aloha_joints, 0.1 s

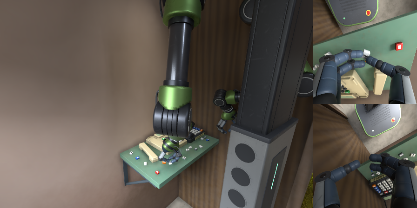R joints -18 -42 119 -31 -103 -51, 153 -254 929, 0 0 -100, 36 93 0, 18, tips 0 -18 130, 12 17 131, -12 17 130. L joints -53 -25 95 -34 -89 -42, 241 121 834, 15 -9 -98, 27 96 -5, 2, tips 0 11 129, 12 -12 131, -12 -6 129. Torso joints 826. Base. Camera -318 615 1392, 77 -56 -30, -59 -81 0
[-0.928, -0.437, 1.651, -0.588, -1.545, -0.732, 0.02, 0.000, 0.011, 0.129, 0.012, -0.012, 0.131, -0.012, -0.006, 0.129, -0.316, -0.729, 2.080, -0.537, -1.805, -0.892, 0.15, 0.000, -0.018, 0.130, 0.012, 0.017, 0.131, -0.012, 0.017, 0.130, 0.826, 0.000, 0.000, 0.000]

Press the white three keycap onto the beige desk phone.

[-0.887, -0.340, 1.668, -0.651, -1.494, -1.000, 0.00, 0.000, 0.007, 0.127, 0.012, -0.006, 0.128, -0.012, -0.005, 0.129, -0.313, -0.728, 2.080, -0.538, -1.804, -0.895, 0.14, 0.000, -0.019, 0.130, 0.012, 0.017, 0.131, -0.012, 0.017, 0.131, 0.826, 0.000, 0.000, 0.000]
